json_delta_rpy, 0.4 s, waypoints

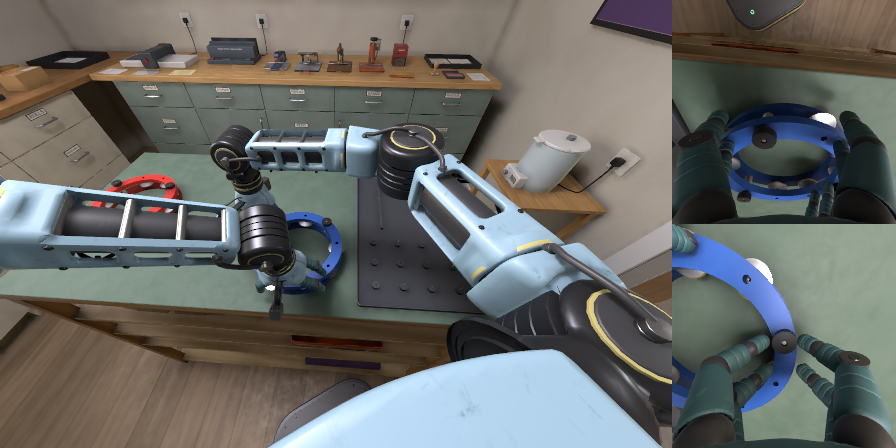R 538 -36 55, 0 0 -100, 80 60 0, 28, tips 19 -22 131, 19 22 131, -19 22 131, -19 -21 131. L 368 -50 47, 20 -9 -98, 43 90 0, 112, tips 19 66 131, 19 -66 131, -19 -66 131, -19 66 131. Base. Head -26 49. Camera 121 -34 498, 59 -29 -76, -44 -90 0

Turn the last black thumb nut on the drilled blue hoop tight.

{"right": {"position": {"x": 1.4, "y": -0.6, "z": 0.1}, "rotation": {"roll": 0.0, "pitch": 0.0, "yaw": -1.8}, "grip": 0.18, "thumb": {"thumb_x": 0.0, "thumb_y": 3.0, "thumb_z": 0.1}, "index": {"index_x": 0.0, "index_y": -1.4, "index_z": 0.1}, "middle": {"middle_x": 0.0, "middle_y": -7.3, "middle_z": 0.1}, "ring": {"ring_x": 0.0, "ring_y": 7.8, "ring_z": 0.0}}, "left": {"position": {"x": 0.9, "y": 1.5, "z": -10.0}, "rotation": {"roll": 1.3, "pitch": 0.6, "yaw": -0.4}, "middle": {"middle_x": 0.0, "middle_y": 15.1, "middle_z": 4.0}, "ring": {"ring_x": 0.0, "ring_y": -15.0, "ring_z": 4.7}}, "base": {"forward": 0.1, "left": 0.3, "turn_left": 0.0}}
